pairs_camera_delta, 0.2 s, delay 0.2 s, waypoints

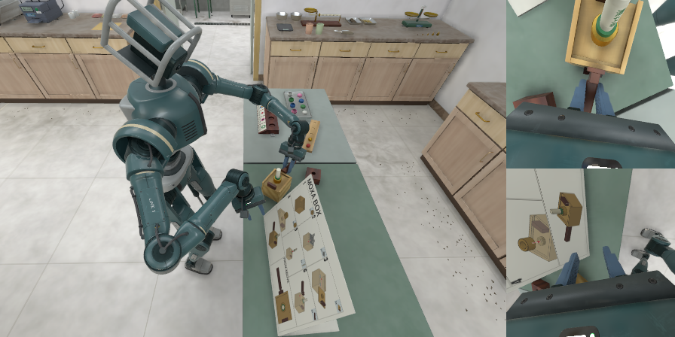R 10 174 906, 29 67 69, -93 36 4, 44. L 158 4 1113, -20 84 50, -81 -43 40, 18. Base. Camera 894, 2 -67 -74

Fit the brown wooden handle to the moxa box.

R: position x=+1 y=+0 z=+0 | L: position x=+0 y=+4 z=+5 rotation rx=+1.7 ry=-0.9 rz=+1.0 grip=-8 | base forward=+0 left=+0 turn_left=+0.0
